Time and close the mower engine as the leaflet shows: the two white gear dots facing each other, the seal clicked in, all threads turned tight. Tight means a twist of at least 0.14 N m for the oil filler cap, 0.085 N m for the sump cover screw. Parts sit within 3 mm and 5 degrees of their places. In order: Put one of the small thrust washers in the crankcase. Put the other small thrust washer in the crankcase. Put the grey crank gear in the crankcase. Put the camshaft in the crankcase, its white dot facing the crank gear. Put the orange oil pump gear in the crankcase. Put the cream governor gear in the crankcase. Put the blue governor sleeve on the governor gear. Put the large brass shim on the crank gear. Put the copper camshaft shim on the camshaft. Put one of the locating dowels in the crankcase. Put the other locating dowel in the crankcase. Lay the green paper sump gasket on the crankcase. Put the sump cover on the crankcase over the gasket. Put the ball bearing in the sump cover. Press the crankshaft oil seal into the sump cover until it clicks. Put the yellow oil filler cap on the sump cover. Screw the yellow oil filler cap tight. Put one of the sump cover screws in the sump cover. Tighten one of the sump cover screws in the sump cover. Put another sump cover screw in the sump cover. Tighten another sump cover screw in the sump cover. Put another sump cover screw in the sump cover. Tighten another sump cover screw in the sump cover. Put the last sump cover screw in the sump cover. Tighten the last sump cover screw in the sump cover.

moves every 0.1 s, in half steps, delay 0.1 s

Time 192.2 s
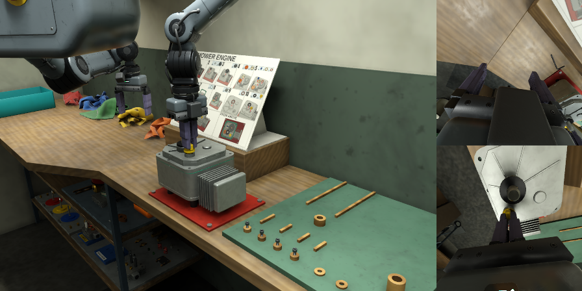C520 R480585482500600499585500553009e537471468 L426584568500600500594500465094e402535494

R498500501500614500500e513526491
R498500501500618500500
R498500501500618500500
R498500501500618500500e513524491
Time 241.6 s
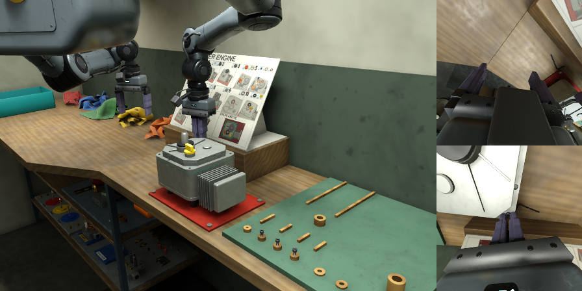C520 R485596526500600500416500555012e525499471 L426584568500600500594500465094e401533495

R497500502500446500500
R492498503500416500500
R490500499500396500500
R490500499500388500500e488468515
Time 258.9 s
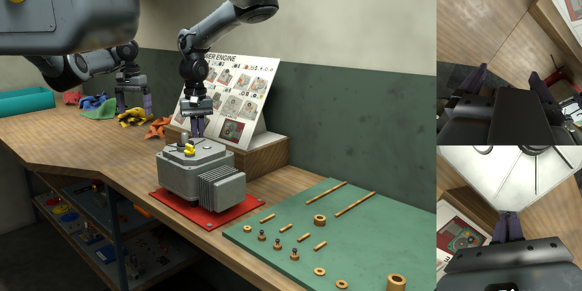C520 R483596526500600499400500501009e523497473 L426584568500600500594500465094e401533495

R511500498500608500504e513522487
R506500498500576500500e507514493
R503500498500540500500
R502500499500514500500
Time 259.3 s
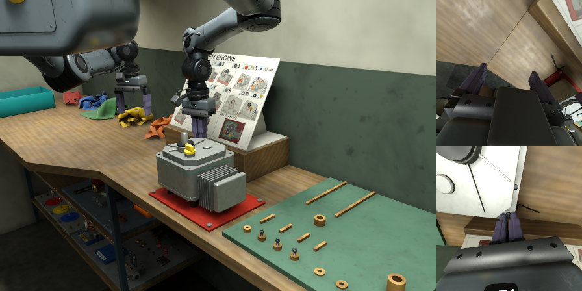C520 R485596526500600500417500556009e524500471 L426584568500600500594500465094e402534495

hold
R500500500500500500500
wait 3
R498500501500474500500
R497500502500444500500
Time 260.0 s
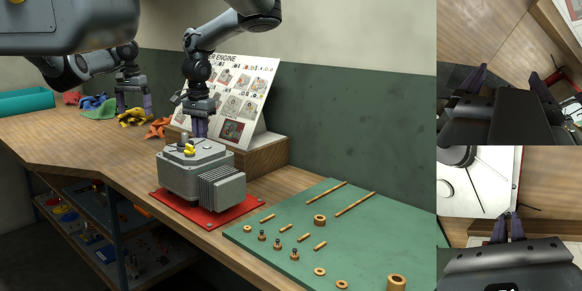C520 R485596526500600500417500555013e524500471 L426584568500600500594500465094e402534495

R493500504500420500500
R491500501500404500500
R490500499500398500500
R493500500500402500494e489470512
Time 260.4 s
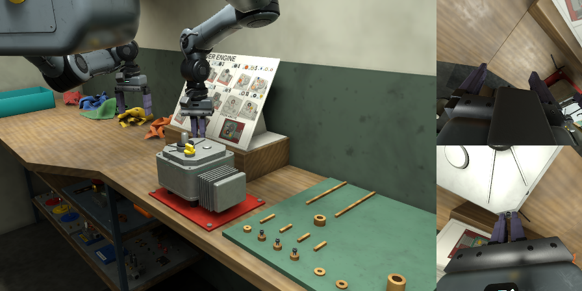C520 R483596526500600500400500495013e522496473 L426584568500600500594500465094e402534495

R494500499500430500500
R497498499500466500500
R502500499500512500500
R506500501500550500500
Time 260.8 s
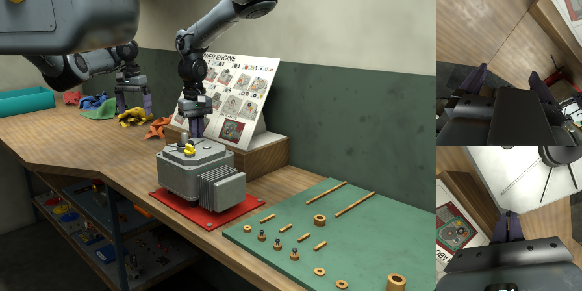C520 R482596526500600500411500455009e521493474 L426584568500600500594500465094e401533495

R508500502500578500500
R510500501500596500497
R511500498498602501497e509522492
R509500496498598501504e511518491
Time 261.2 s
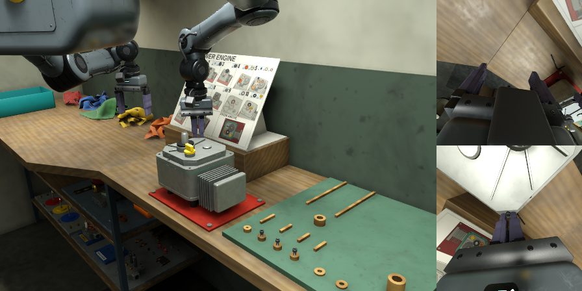C520 R484596526500600500401500516009e523498472 L426584568500600500594500465094e401534495

R506500498500570500500
R503500498500534500500
R500500500500490500500
R497500502500452500500
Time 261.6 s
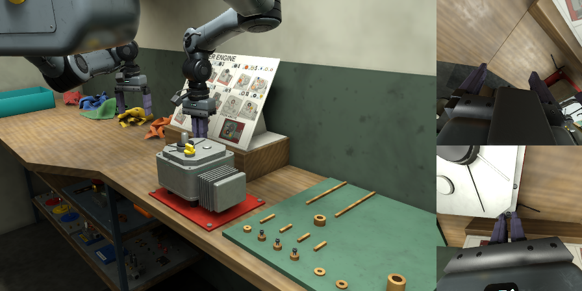C520 R485596526499600499416500554013e524500471 L426584568500600500594500465094e402534495

R492498503500422500500
R491500501500404500500e489476512
R490500499500396500500e487470513
R492500498500400500494e489472512
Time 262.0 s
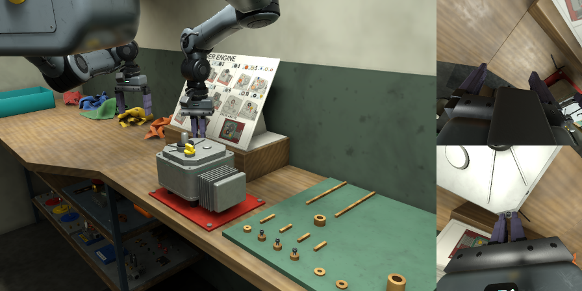C520 R483596526500600499400500495013e522495473 L426584568500600500594500465094e401533495

R494500499500430500500
R497500499500468500500
R501498502500512500500
R504500502500548500500
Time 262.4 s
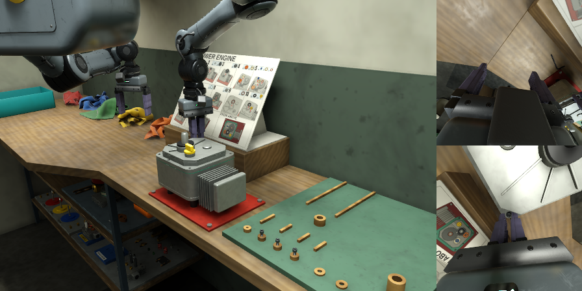C520 R482596526500600499410500456010e521493474 L426584568500600500594500465094e401534495

R508500502500578500500
R510500501500596500500
R509500499500602500497e511518491
R509500499500598500504
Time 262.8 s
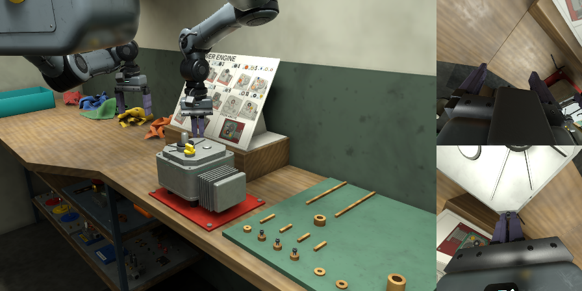C520 R484596526499600499401500516009e523498472 L426584568500600500594500465094e401534495

R506500498500570500500
R504500499500534500500
R500500500500490500500
R496500501500452500500
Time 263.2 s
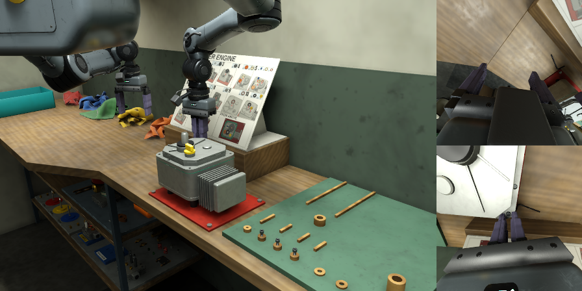C520 R485596526499600499416500554013e524500471 L426584568500600500594500465094e402534495

R492500503500422500500
R492500503500402500500
R491500501500396500500e489470512
R492500498500402500494e489470512
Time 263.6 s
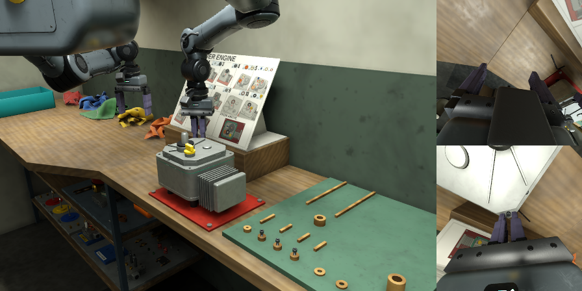C520 R483596526500600499400500495013e522495473 L426584568500600500594500465094e401534495

R493500497500430500500
R496500498500466500500
R500500500500512500500
R504500502500550500500
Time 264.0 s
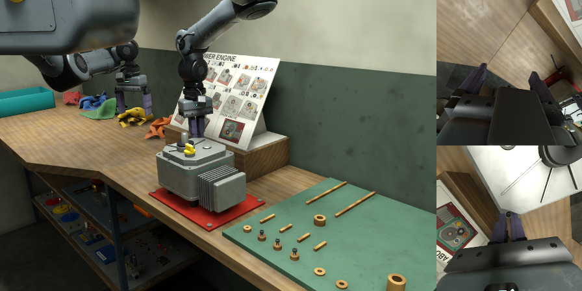C520 R482596526500600499411500455009e521493474 L426584568500600500594500465094e401533495

R508500502500578500500
R510500501500596500500e511520491
R509500499500604500497e511520491
R509500499500598500510
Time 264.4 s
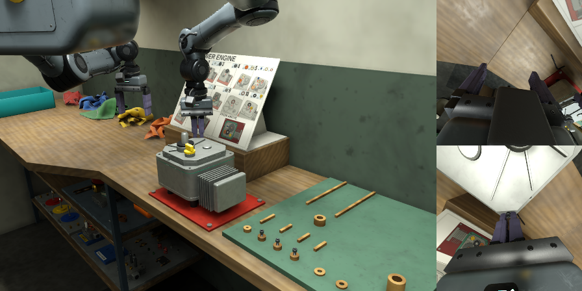C520 R484596526500600499401500516009e523498472 L426584568500600500594500465094e401534495

R506500498500570500504
R504500499500538500500
R503500501500516500500
hold
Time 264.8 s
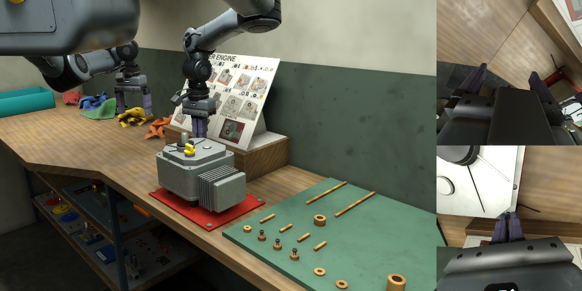C520 R485596526499600499418500557019e524501471 L426584568500600500594500465094e402534495

hold
hold
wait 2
R497500499500474500500
R494498502500448500500
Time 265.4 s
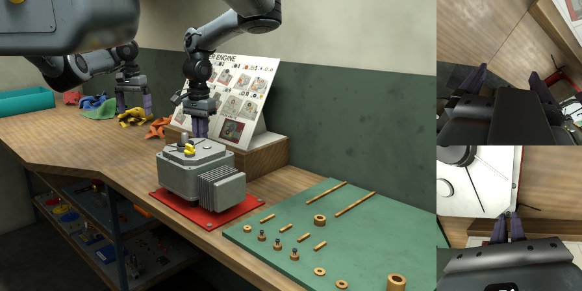C520 R485596526499600499417500555013e524500471 L426584568500600500594500465094e402534495

R494498502500438500500
R495498503502440499487
R497498499500464500500
R498498501500488500500
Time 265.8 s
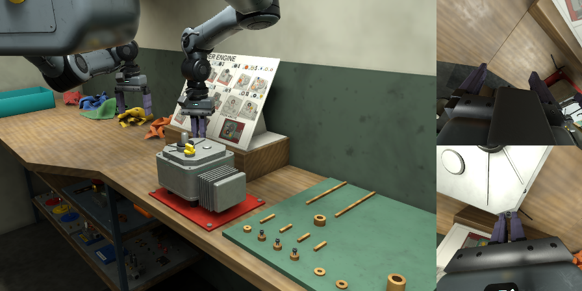C520 R484596526500600500401500515013e523498472 L426584568500600500594500465094e402534495

R500500500e498492504
R500500500
hold
hold
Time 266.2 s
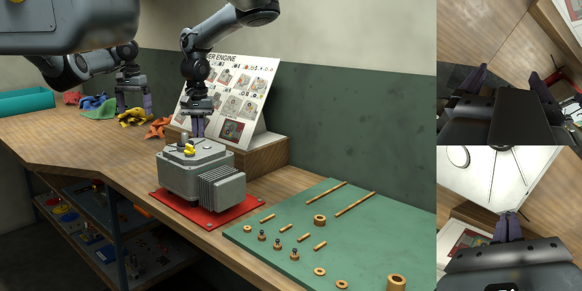C520 R484596526500600500401500513008e523497473 L426584568500600500594500465094e401533495

hold
R502500499500518500500
R503500498500536500500
R503500498500542500500
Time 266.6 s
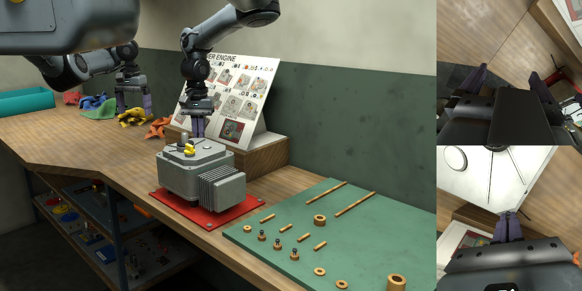C520 R484596526500600500403500526008e524498472 L426584568500600500594500465094e401533495

R503500498500544500500
R503500498498544501500
R503500498498540501500
R503500501500526500500
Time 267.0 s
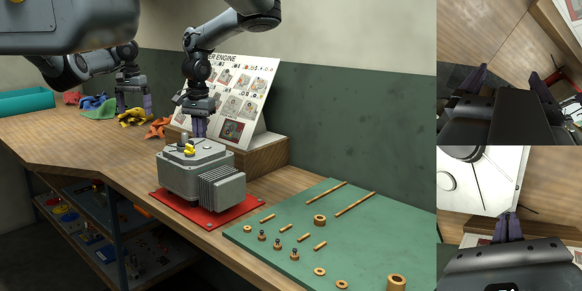C520 R484596526499600499416500554008e524500471 L426584568500600500594500465094e401533495

hold
hold
R501500502500500500510
R501500502500500500505
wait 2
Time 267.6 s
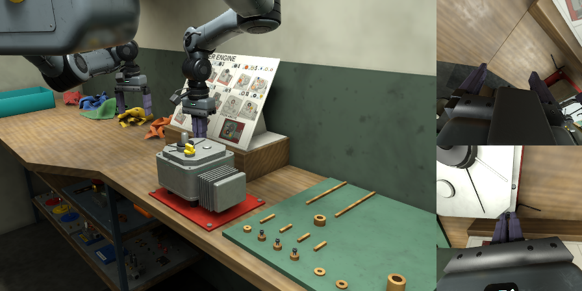C520 R485596525499600499418500557008e524501471 L426584568500600500594500465094e401533495

hold
hold
hold
hold
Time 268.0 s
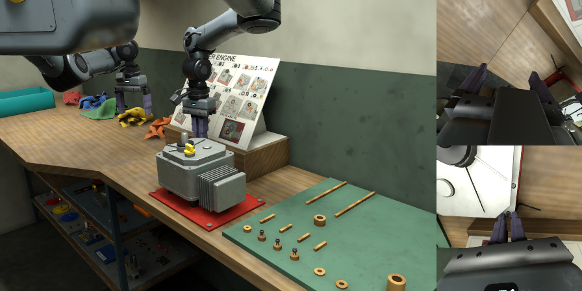C520 R485596526500600499418500558013e524501471 L426584568500600500594500465094e401533495

R500478500502500499500
R501458497
R507460486500492500500
R510476469500480500509e537480487
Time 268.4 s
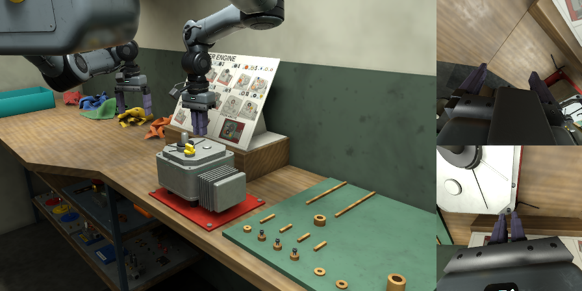C520 R485589525500600500417500556013e528498470 L426584568500600500594500465094e401533495

R521490442500462500500e554480476
R531498421500448500500e568474464
R537502405500440500500e574472455
R538502395500434500500e572476449
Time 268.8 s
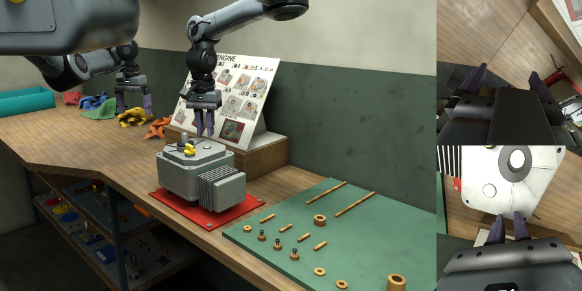C520 R491588509500600501403500523022e542492463 L426584568500600500594500465094e401534495

R539502389498430501500
R540502391498430501500
R543502392499430498500
R541502393499430498500
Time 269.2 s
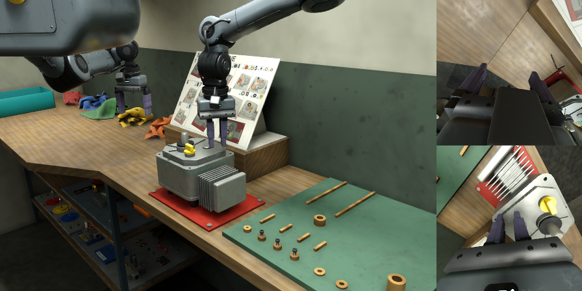C520 R500588484500600500405500470022e557489448 L426584568500600500594500465094e402534495

R539502392500430500500
R540502391498430501500
R540502391498432501500
R541502393500432500500
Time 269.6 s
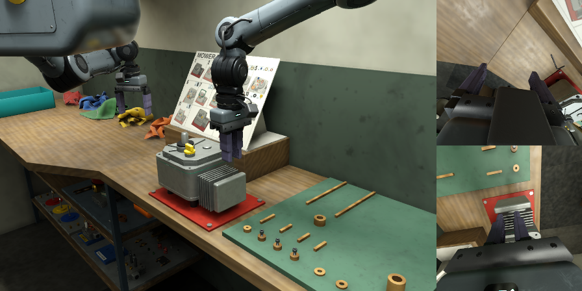C520 R509589460500600500433500426022e568487429 L426584568500600500594500465094e402534495

R541506393500430500500
R539514397499432498500
R531538414499444498500
R523564437500458500500
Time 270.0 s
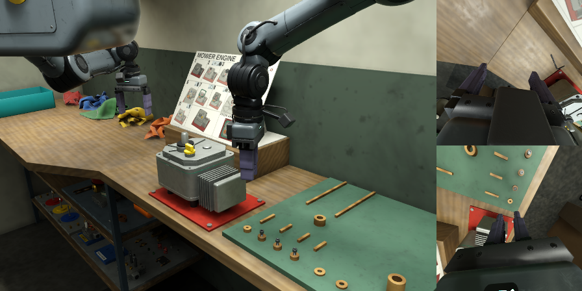C520 R517593438500600500476500403022e574487406 L426584568500600500594500465094e402534495

R513588465500476500500
R507596488500490500500
R503580501
R500556500
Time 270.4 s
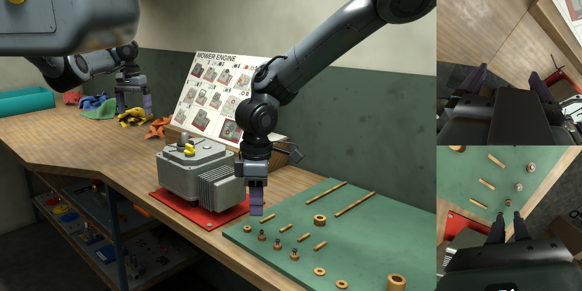C520 R519612434500600500487500401022e572495405 L426584568500600500594500465094e402534495

R500528500
R500508500
hold
hold
R500516500
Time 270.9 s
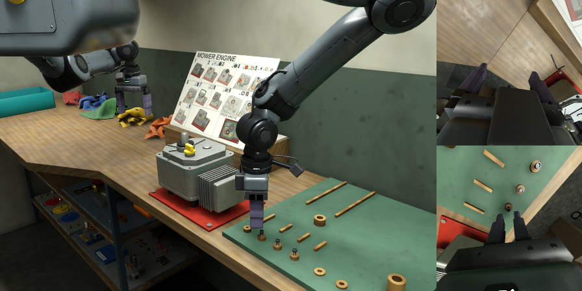C520 R519615434500600500487500401022e572497406 L426584568500600500594500465094e402534495

R503530501
R500528500
R500516500
R500508500
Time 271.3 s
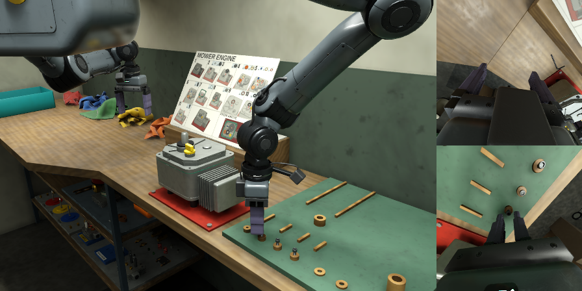C520 R520621434500600500487500401022e571500407 L426584568500600500594500465094e402534495

hold
hold
R500500500500500500484
hold
hold
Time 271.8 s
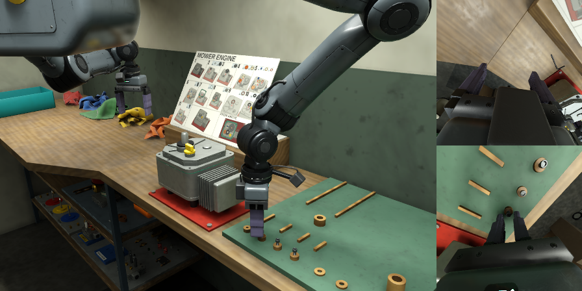C520 R520621434500600500487500401022e570500408 L426584568500600500594500465094e402534495

hold
hold
hold
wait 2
R500476500
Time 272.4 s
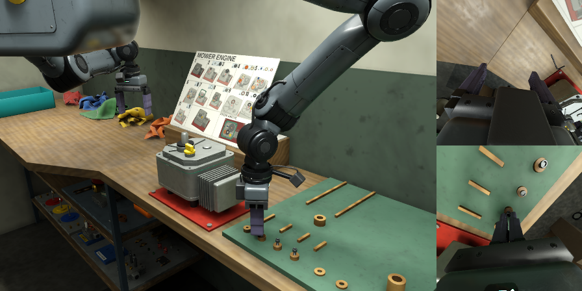C520 R520621434500600500487500401009e570500408 L426584568500600500594500465094e402534495

R498452501500498500500
R493434507500486500500
R481424518500470500500e507468510
R466432532500450500500e502476542
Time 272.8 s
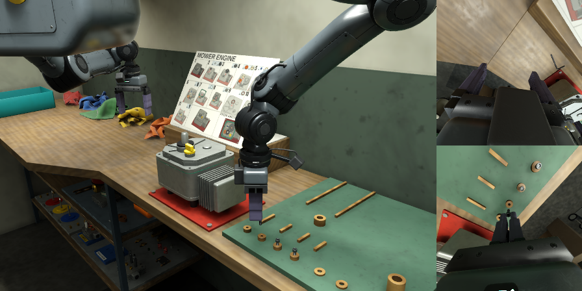C520 R517608435500600500498500400009e572494406 L426584568500600500594500465094e402534495

R457446543500434500500e492488570
R451454545500428500500
R451458545500426500500
R451460545499426498500
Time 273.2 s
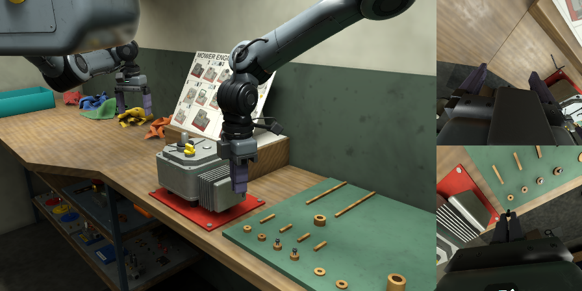C520 R507597445500600500549501413009e570492422 L426584568500600500594500465094e402534495

R452460547499426498500
R452460547500426500500e466480583
R452460544500426500500e463472581
R451460545500428500500
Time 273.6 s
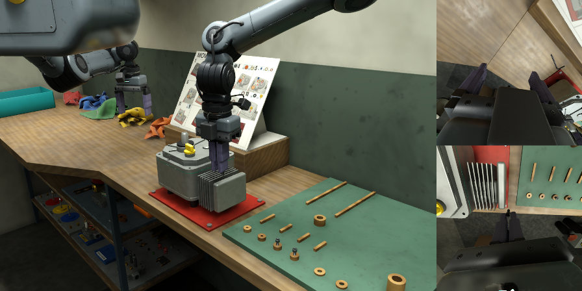C520 R497588455500600500588500453009e562488441 L426584568500600500594500465094e402534495

R449460546500428500500
R451464545498428501500
R452470544498428501500
R457496541500434500500
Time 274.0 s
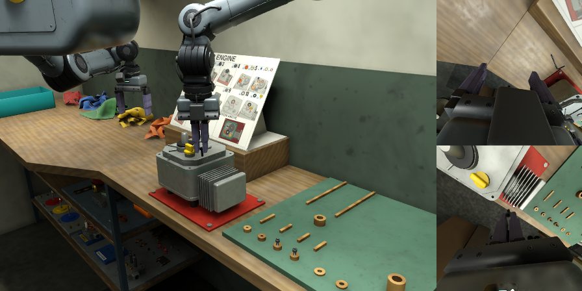C520 R486580465500600499600500507009e553482455 L426584568500600500594500465094e401533495

R463526535500444500500e459506542
R477548520500466500500
R491550508501486502500
R500534500
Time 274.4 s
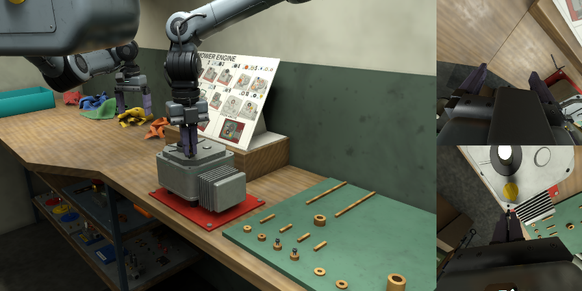C520 R481588470500600499594500535009e546487460 L426584568500600500594500465094e402534495

hold
hold
hold
hold
R500508500
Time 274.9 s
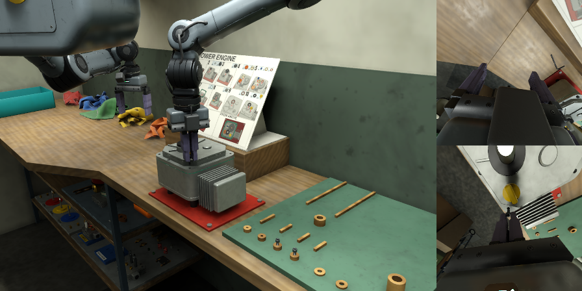C520 R481589470500600500594501535009e546488460 L426584568500600500594500465094e402534495

R500518500502502499500
R499520498
R499518498
R500516500
